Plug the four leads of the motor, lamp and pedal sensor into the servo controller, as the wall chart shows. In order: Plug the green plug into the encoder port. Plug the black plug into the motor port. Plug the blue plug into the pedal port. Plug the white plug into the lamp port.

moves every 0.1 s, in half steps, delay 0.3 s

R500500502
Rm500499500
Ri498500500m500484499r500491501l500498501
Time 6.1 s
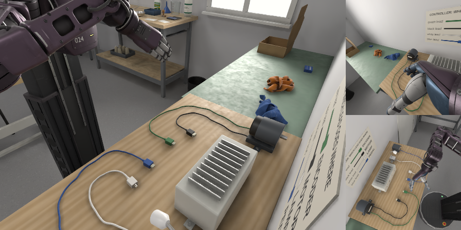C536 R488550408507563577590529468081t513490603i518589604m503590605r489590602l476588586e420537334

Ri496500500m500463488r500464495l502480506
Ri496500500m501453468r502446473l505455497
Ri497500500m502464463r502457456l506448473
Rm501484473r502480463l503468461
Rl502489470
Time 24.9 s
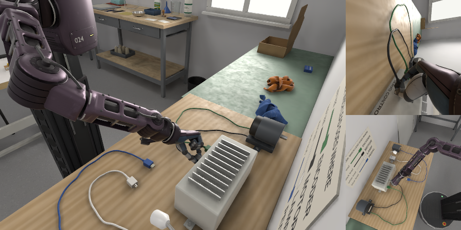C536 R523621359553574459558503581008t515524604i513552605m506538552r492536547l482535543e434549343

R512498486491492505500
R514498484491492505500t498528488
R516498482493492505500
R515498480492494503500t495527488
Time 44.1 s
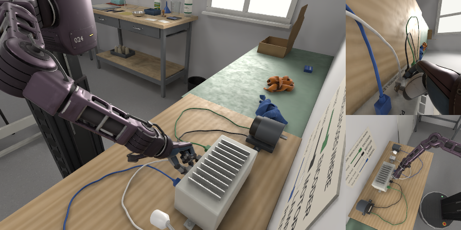C536 R516620346556573461544513589005t519529603i514557605m505538552r491536547l482535543e432542340

R499504504513518490500
R497502505509514493500
Rt501526488
hold
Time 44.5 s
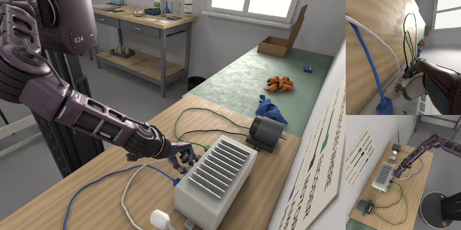C536 R515621346557573461551507586006t517529603i514557605m505538552r491536547l482535543e429545339

hold
R502500500t501514495i501484495
Rt500501500i500500501
Rt500498500i500502500
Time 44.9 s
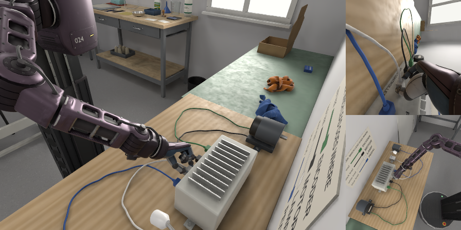C536 R515621346557572460556502583006t515528604i514556605m505538552r491536547l482535543e426547338

R504498499t500496500i501504500
R502492502t500487500i501510499m500499502r500500501l500500501
R497484505t499484500i500511499m500499506r500499504l501498503
R489474510t498489500i499505500m500499507r500499503l500499503
R484464514i499500500m500499506r500499505l501498505
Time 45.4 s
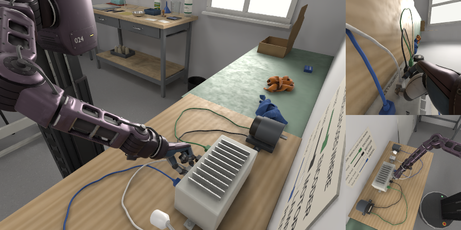C536 R515621346557572460556502583010t515526604i514559606m505538552r491536547l482535543e426547339

R477452522m500500504r500500503l500499503
R467444527m500501503r500501503l500500502
R455440539m500501502r500500502l500500501
R446440546l500500501
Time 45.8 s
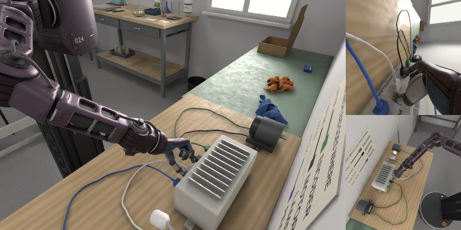C536 R514616347557572460556502583027t513512604i513568605m505536559r491535551l482534546e425543337

R444442546
R448448544r500499501l501500501
R457458537
R466466529
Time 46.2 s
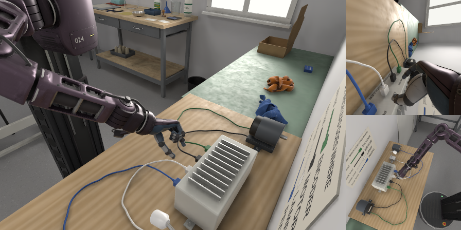C536 R505604354557572460556502583027t513512604i513567605m505537562r491535554l482533549e418532334

R477476522l500500501e479492497
R486486514e486502498
R493494507e490500497
Re498502500
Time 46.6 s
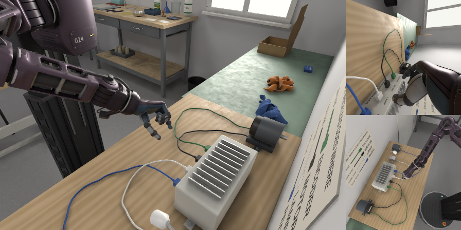C536 R496595361557572460556502583027t513512604i513567605m505537562r492534555l482533549e411524332

hold
hold
hold
hold
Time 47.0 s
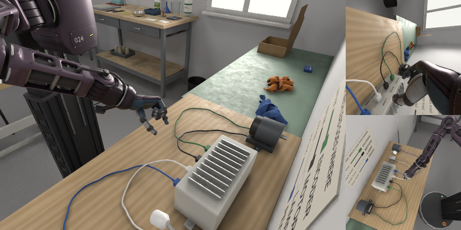C536 R494593363557572460556502583027t513512604i513567605m505537562r492534555l482533550e409524332

hold
hold
hold
hold
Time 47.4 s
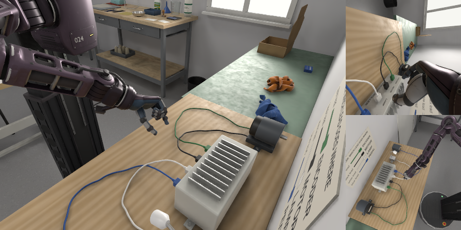C536 R494593363556572460556502583027t513512604i513567605m505537562r492534555l482533550e409524332

hold
hold
hold
